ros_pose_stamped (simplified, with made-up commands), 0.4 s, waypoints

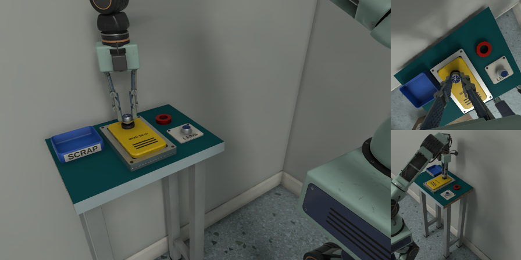R 576 290 76, -1 0 -100, -22 -98 0, 25. Camera -88 455 406, 75 -43 -51, -50 -87 0
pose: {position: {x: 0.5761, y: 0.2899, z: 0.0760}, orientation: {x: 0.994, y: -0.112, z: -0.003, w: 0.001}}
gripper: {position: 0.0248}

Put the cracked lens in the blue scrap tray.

pose: {position: {x: 0.5764, y: 0.3446, z: 0.0971}, orientation: {x: 0.994, y: -0.111, z: -0.002, w: 0.001}}
gripper: {position: 0.0202}
